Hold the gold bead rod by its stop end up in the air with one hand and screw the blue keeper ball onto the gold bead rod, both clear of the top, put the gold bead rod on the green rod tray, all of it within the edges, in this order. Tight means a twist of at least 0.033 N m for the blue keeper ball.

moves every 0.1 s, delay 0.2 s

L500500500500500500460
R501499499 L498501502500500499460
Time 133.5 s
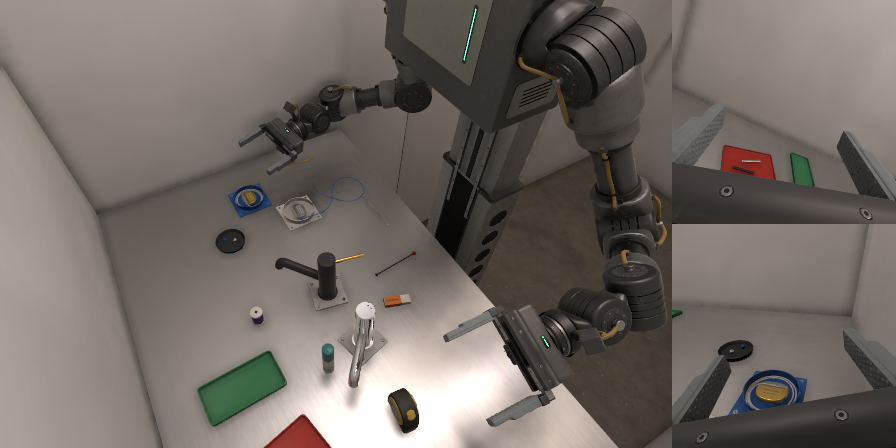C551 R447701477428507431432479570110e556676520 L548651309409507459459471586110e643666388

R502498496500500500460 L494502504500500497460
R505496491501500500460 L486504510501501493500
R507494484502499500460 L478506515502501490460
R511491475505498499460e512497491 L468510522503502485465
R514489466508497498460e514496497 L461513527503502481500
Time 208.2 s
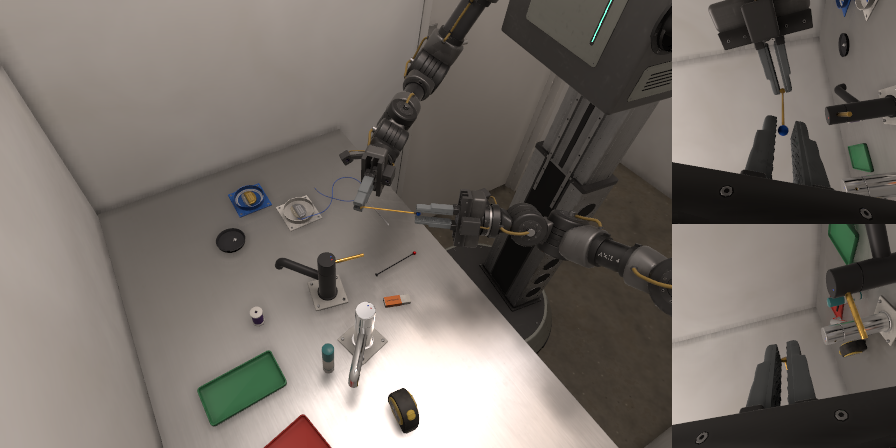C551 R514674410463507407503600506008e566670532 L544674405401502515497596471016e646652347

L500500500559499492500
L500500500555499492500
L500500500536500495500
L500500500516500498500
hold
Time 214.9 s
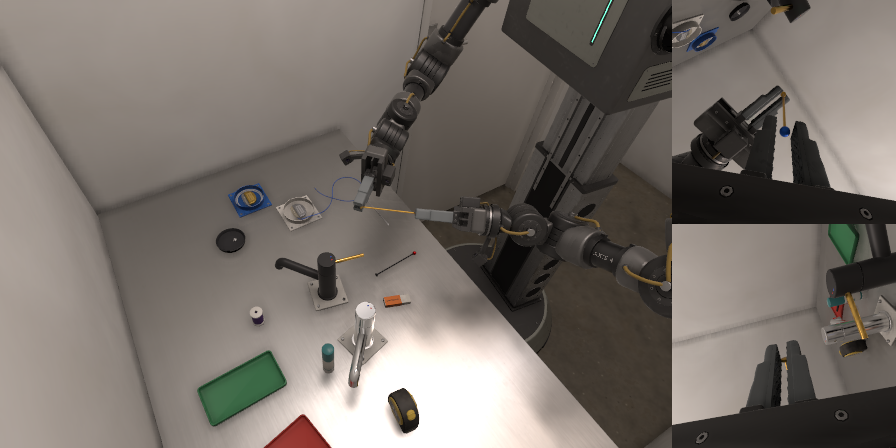C551 R514674410463507407503600506008e566670532 L544674405401501515487442420016e641650346

L500500500557499492500
L500500500558499492500e505502501
L500500501558499492500
L500499500558499492500
L500500500557499492500
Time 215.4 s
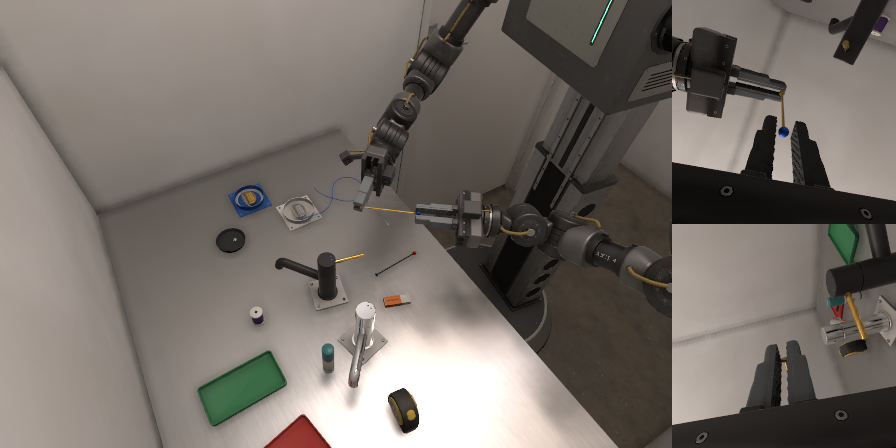C551 R514674410463507407503600506008e566670532 L544674405401502515486526404016e643651346

L500500500557500492500e504501501
L500500500558499492500
L500500501557499492500
L500500501557499492500e505503502
L501499500557499492500
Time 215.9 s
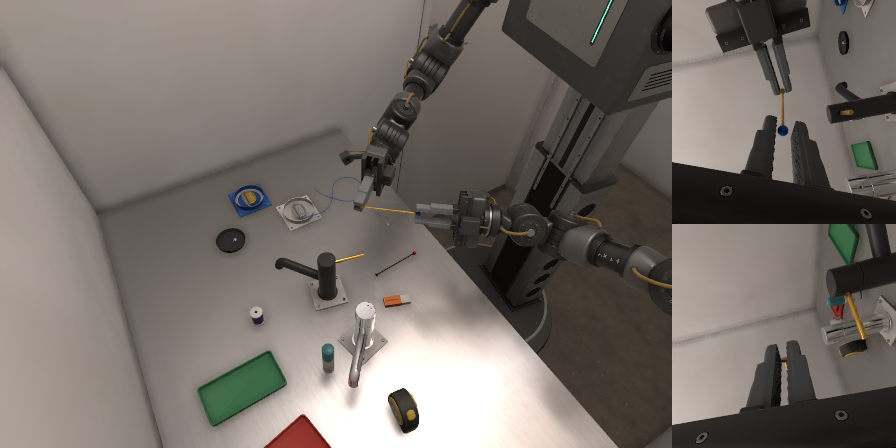C551 R514674409463507407503600506008e566670532 L544674405401502515498597477016e647653347

L500499500557499492500
L500500500554499493500e504502502
L500500500536500495500
L500500500516500498500
L500500500
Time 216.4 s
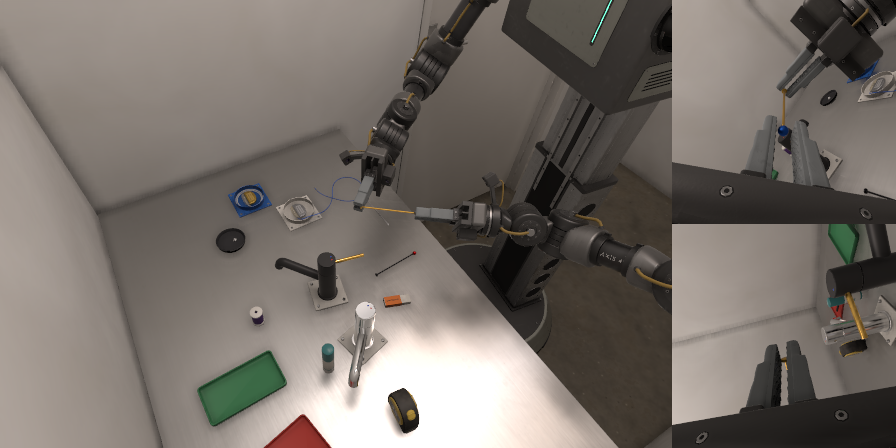C551 R514674410463507407503600506008e566670532 L544674405401501515510582557016e649653348

hold
hold
hold
L499500500500500500493
hold
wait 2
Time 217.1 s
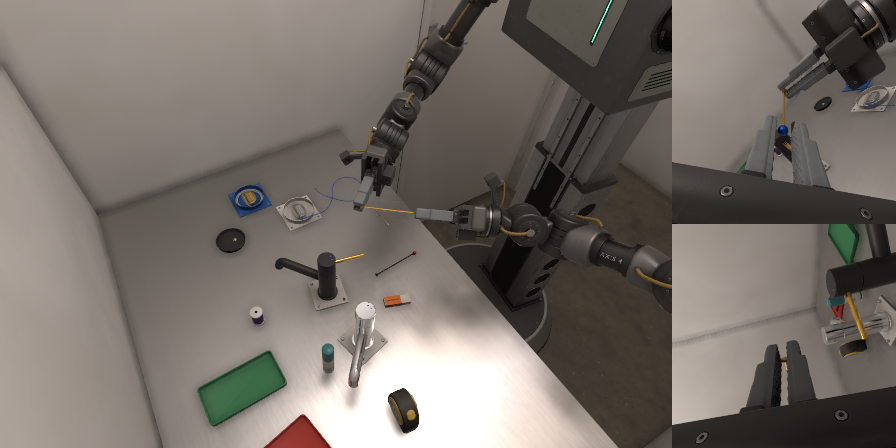C551 R514674410463507407503600506008e566670531 L544674405401501515511578562016e648653348

L501500501500500500496
hold
L500500500496500500500
L500500500477500503500
L500500500456501506500
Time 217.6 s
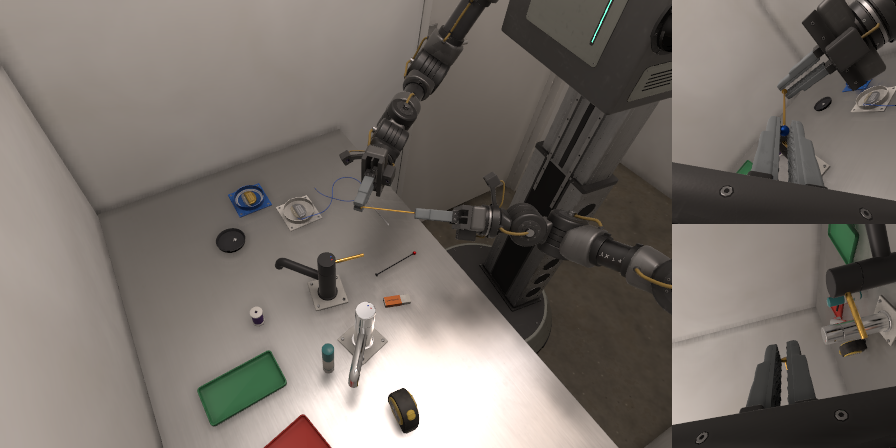C551 R514674410463507407503600506008e566670532 L544674405401501515510578562009e648653348

L500500500443501508500e494497497
L500500500440501509500
L500500500439501509500
L500500500439501508500e494496497
L500500500439501508500
